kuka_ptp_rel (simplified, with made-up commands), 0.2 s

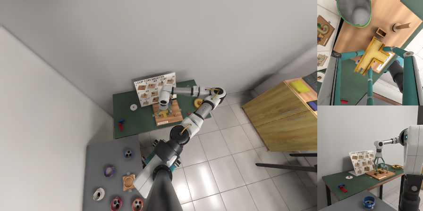R joints 89 98 -98 131 -98 81 68, 284 -371 78, 1 0 -100, -83 56 -1, 72, tips 0 -27 199, 43 26 200, -44 25 199. Torso joints 344. Base. Head -48 64. Camera 51 -57 1048, 29 -32 -90, -74 -67 0

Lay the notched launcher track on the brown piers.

PTP_REL {A1 -0.73, A2 0.60, A3 -0.47, A4 -0.40, A5 -0.67, A6 -0.90, A7 -0.27}
GRIP(57.6)
